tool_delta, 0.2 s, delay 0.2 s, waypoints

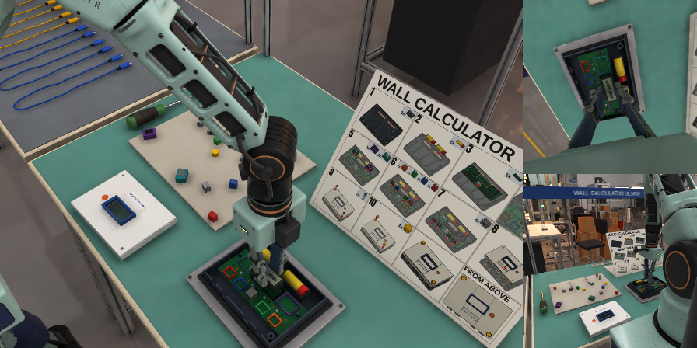R 11 721 456, 0 100 0, 76 0 65, 23. Base. Camera 790, 0 73 68, 100 0 0

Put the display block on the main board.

R499499503500500499490 B500500500
